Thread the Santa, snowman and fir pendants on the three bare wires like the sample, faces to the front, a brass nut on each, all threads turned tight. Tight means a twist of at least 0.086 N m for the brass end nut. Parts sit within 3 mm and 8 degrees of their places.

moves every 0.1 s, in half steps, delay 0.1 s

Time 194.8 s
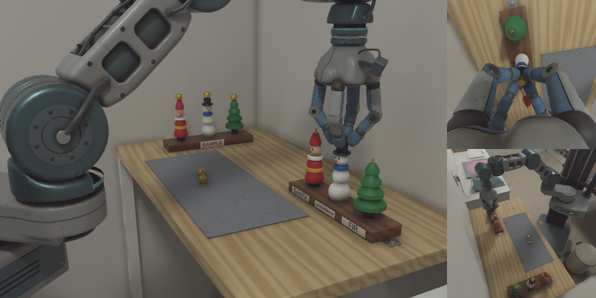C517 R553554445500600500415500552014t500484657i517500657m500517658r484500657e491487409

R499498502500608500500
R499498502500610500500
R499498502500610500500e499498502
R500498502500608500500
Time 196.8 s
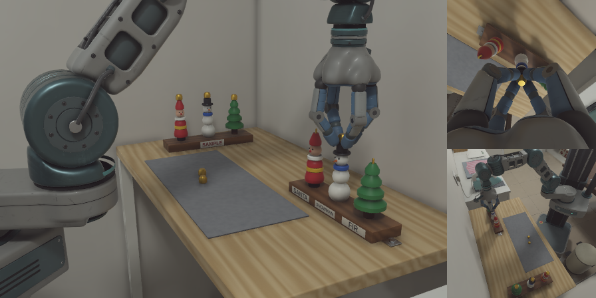C517 R553554445500600500510500401014t500484657i517500657m500517658r484500657e489481414

R500498502500610500500
R500498500500602498500t500505498i492500497m500490495r509500496
R500498500500564498500t500502500i497500499m500497499r503500499
R500498500500524500500t500499500i501500500m500501500r499500500
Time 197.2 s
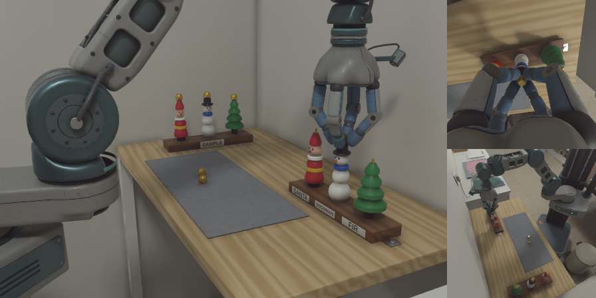C517 R553554445500600500440500420014t500484657i517500657m500517658r484500657e488480417

Rt500497500i503500500m500503500r497500500
R500498500500500500500t500495499i505500499m500505499r495500499
hold
R500500500t500497500i502500500m500504500r496500500
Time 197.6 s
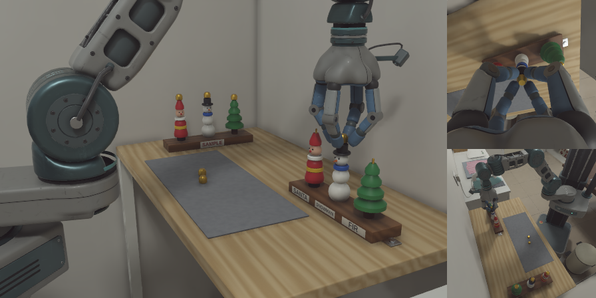C517 R553553445500600500437500422020t500481657i520500657m500520658r481500658e487480417

Rm500502500
Ri501500501
Rt500499500
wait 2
R500500500500456500500e504504491
R500500500500412500500
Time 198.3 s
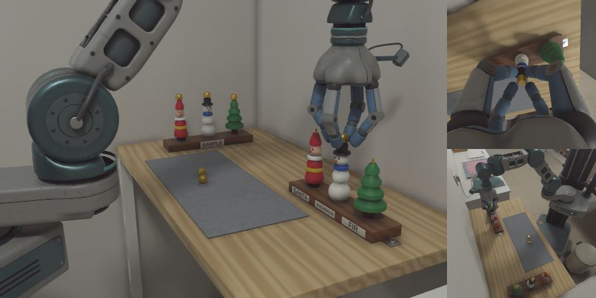C517 R553553445500600500437500422027t500477657i523500657m500523658r477500657e487480417

R500500500500392500500
R500500500500392500500
R498500500500392500500
R500500498500392500500
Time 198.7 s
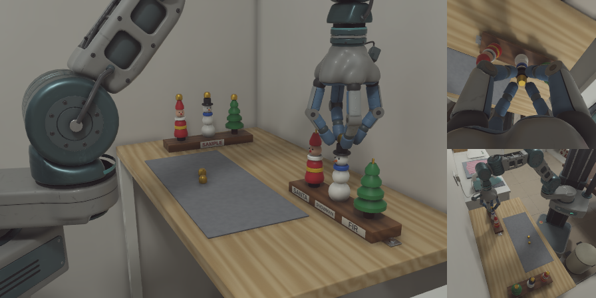C517 R553553445500600500511500401027t500477657i523500657m500523658r477500657e488480415

R500500500500390500500e507508488
R500500502500390500500
R500500500500392500500
R500500500500392500500
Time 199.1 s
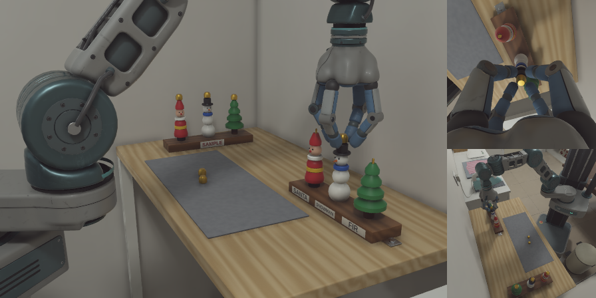C517 R554553445500600500579500439027t500477657i523500657m500523658r477500657e489482413

R500500500500390500500
R500500500500390500500
R500498500500392500500e504508493
R498498500500392500500
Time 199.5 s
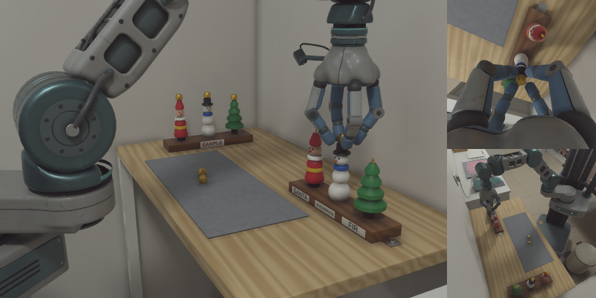C517 R553554445500600500600500503027t500477657i523500657m500523658r477500657e489482412

R500500498498392500500
R500500500498390500500
R500500502500390500500e504512493
R500500500500392500500
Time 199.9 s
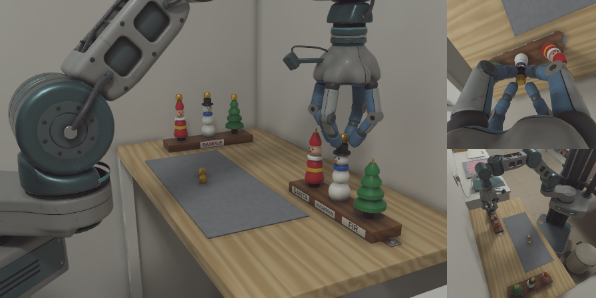C517 R553553445500600500560500580027t500477657i523500657m500523658r477500657e490484411

R500500498500392500500
R499500502500392500500
R500500500500392500500
R500500500500390500500
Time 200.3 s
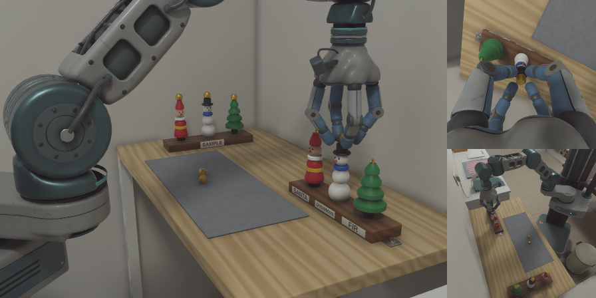C517 R553553445500600500486500599027t500477657i523500657m500523658r477500657e491486410

R500500500500390500500e505510495
R500500500500392500500
R500500498500392500500
R500500502500390500500
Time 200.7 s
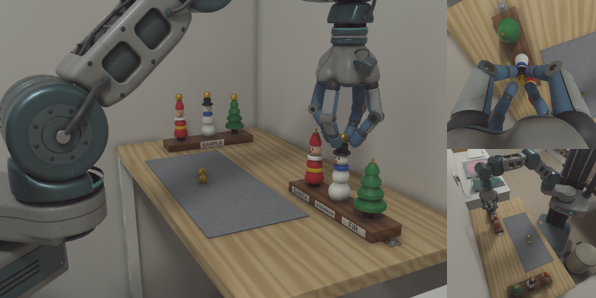C517 R553553445500600500420500559027t500477657i523500657m500523658r477500657e491487409

R500500500500390500500
R500500500500398500500
R500498500500436500500
hold
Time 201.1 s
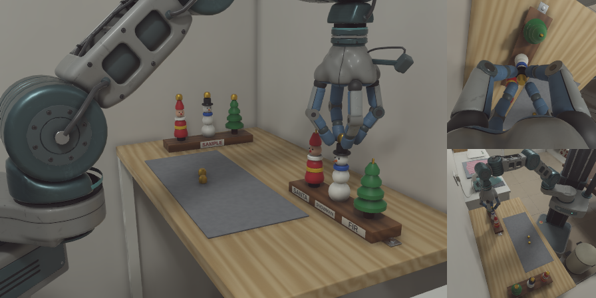C517 R553553445500600500401500489027t500477657i523500657m500523658r477500657e491488409

R500500500
R500500500502500500500t500504501i495500500m500495500r505500500
hold
Rt500505500i495500500m500495500r505500500
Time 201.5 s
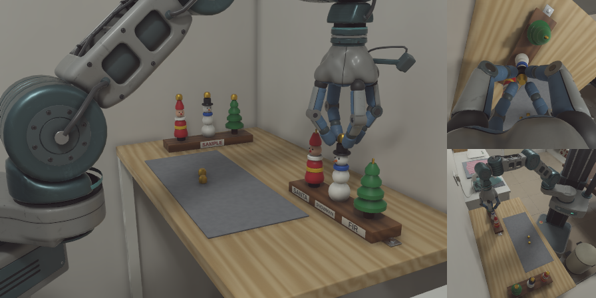C517 R553553445500600500401500485026t500478657i522500658m500523658r478500658e491488409

Rt500506500i495500500m500494500r505500500
Rt500506500i499500500m500494500r505500500
Rt500501500m500499500r503500500
Rt500503498i494500497m500494497r505500497
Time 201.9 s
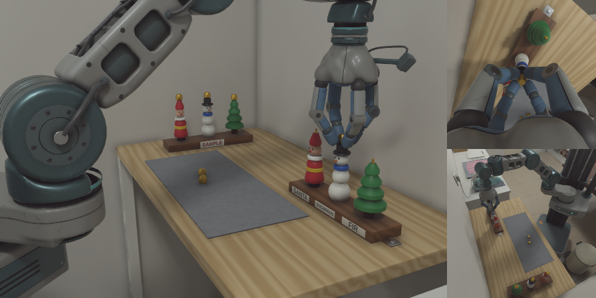C517 R553553445500600501401500485015t500483659i519500658m500518659r483500658e491488408

Rt500506496i489500495m500490494r509500495
hold
Rr508500496
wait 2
R498500500500544500500e500504500
R498500500500588500500
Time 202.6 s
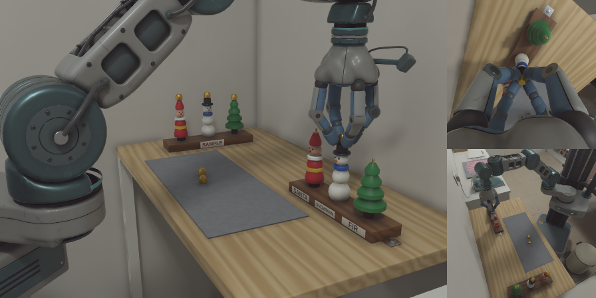C517 R553553445500600500401500485014t500484657i517500658m500517658r484500657e492488408

R500500500498608500500
R500500500498608500500t500507497i489500495m500489495r510500495
R498500500500608500500t500507496i488500494m500488494r511500494e498494499
R498500500500610500500t500508496i487500494m500487494
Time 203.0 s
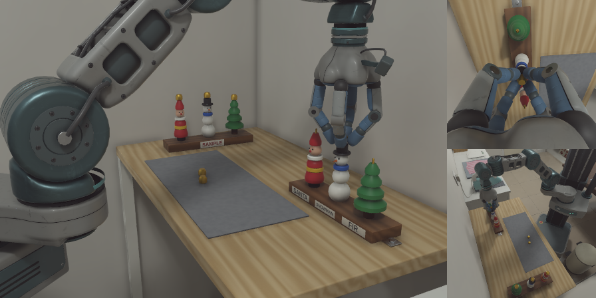C517 R554553445500600500415500552014t500484657i517500658m500517657r484500657e491487409

R498500500500610500500
R499500502500608500500i488500494r512500494
R499498502500608500500e499498502
R499498502500608500500
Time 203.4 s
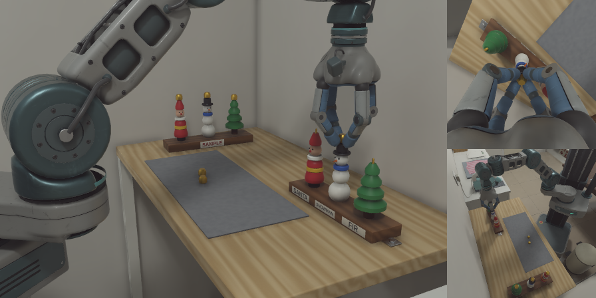C517 R553554445500600500477500597014t500484657i517500657m500517657r484500657e490485410

R499500502500610500500
R500500502500610500500
R500498502500608500500
R500498502500608500500
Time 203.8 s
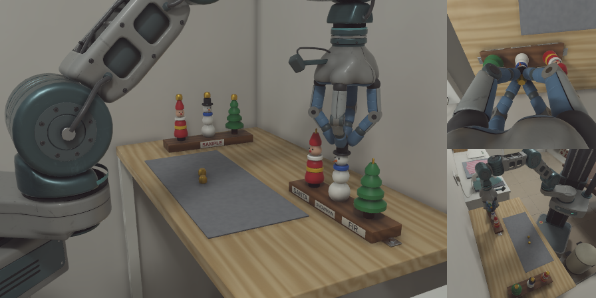C517 R553554445500600500554500584014t500484657i517500657m500517658r484500657e490485411

R500500502500608500500e498498500
R500498502502608500500
R500498502502608500500
R500498502500610500500
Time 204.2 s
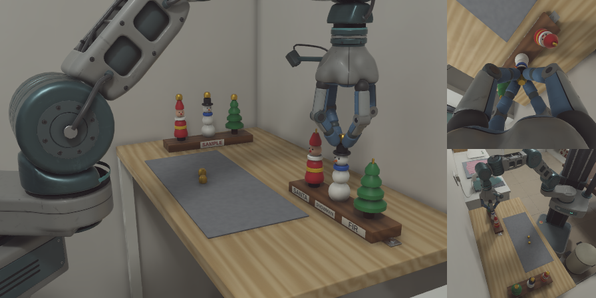C517 R553554445500600500598500522014t500484657i517500657m500517658r484500657e490483411

R500498502500610500500
R500498502500610498500e497496505
R500498502500608498500
R500498502500608500500
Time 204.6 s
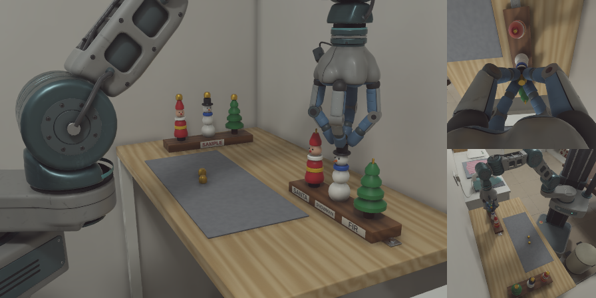C517 R553554445500600500584500445014t500484657i517500657m500517658r484500657e489482413

R500498502500610500500
R500498502500610500500
R500498502501608498500
R500498500500608498500
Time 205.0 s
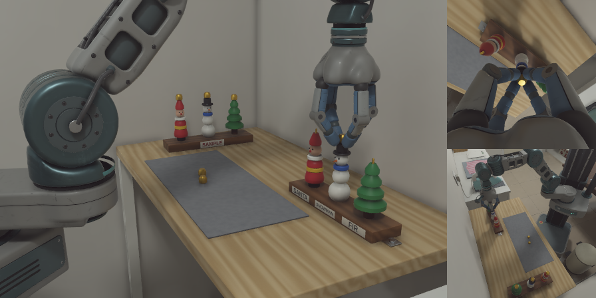C517 R553554445500600500520500402014t500484657i517500657m500517658r484500657e489481415

R500498500500610500500
R500498500500602500500t500505497i491500495m500490495r509500495e499500504
R500498500500564500500t500502499i497500498m500497498r503500498
R500498500500526500500t500499500i501500500m500501500r499500500
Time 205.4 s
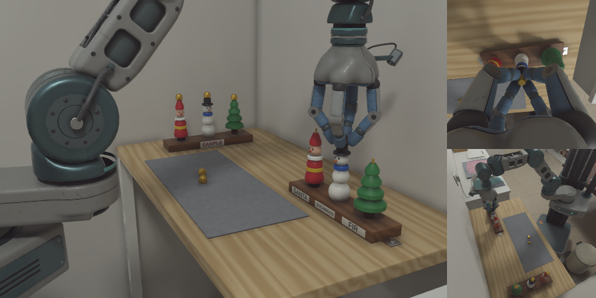C517 R553554445500600500446500416014t500484657i517500657m500517658r484500657e488480416

Rt500497500i503500500m500503500r497500500
Rt500495500i505500500m500505500r495500500
R500500500t500494500i505500500m500505500r494500500
Rt500496500i503500500r496500500
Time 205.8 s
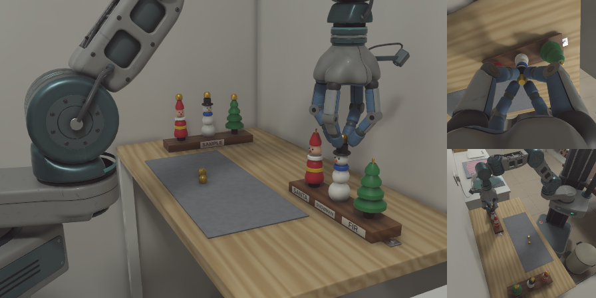C517 R553553445500600500436500423020t500481657i520500657m500520658r481500657e488480416

Rm500501500
hold
hold
R500500500500456500500
R500500500500412500500
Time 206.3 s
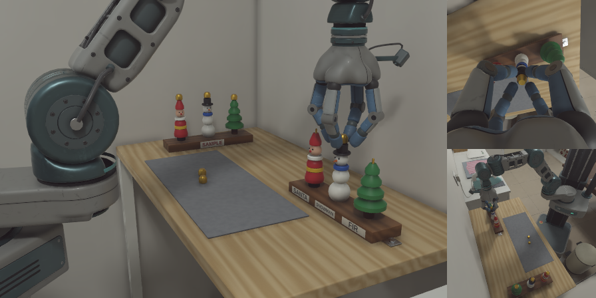C517 R553553445500600500437500423027t500477657i523500657m500523658r477500657e488480416

R500500500500392500500
R500500500500390500500
R500500500500390500500
R500500500500392500500e505506486
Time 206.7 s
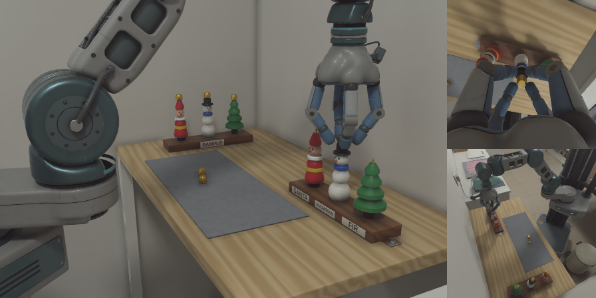C517 R553553445500600500502500400027t500477657i523500657m500523658r477500657e488481415

R500500500500392500500
R500500498500390500500
R498500500500390500500
R500500500500392500500
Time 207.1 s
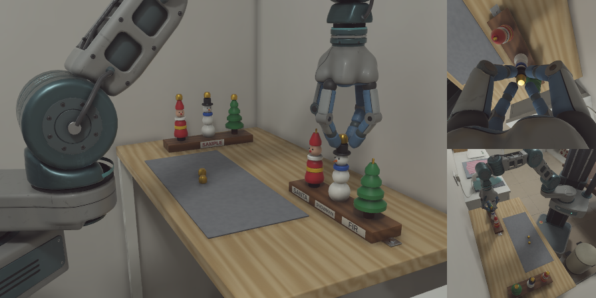C517 R553554445500600500572500431027t500477657i523500657m500523658r477500657e489482413

R500500500500392502500e506512490
R500500500500392502500
R500500500500392500500
R500498500500390500500
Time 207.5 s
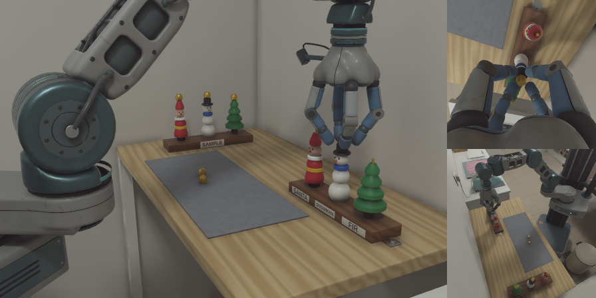C517 R553554445500600500600500503027t500477657i523500657m500523658r477500657e490483412

R500500500500390500500
R500500498500392500500
R500500500500392500500
R500500502500392498500
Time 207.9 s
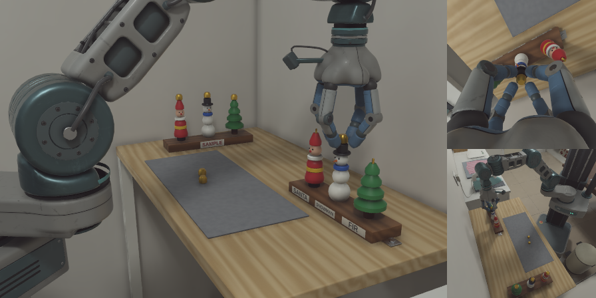C517 R553554445500600500568500573027t500477657i523500657m500523658r477500657e490484411

R500500502500390498500e502510493
R500500500500390500500
R500500498500392500500
R500500500500392500500
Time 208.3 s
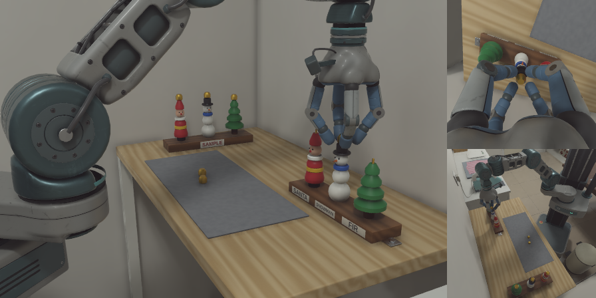C517 R553553445500600500495500600027t500477657i523500657m500523658r477500657e491486409

R498498500500392500500
R500500500500392500500
R500500500500390498500
R500500500500390498500
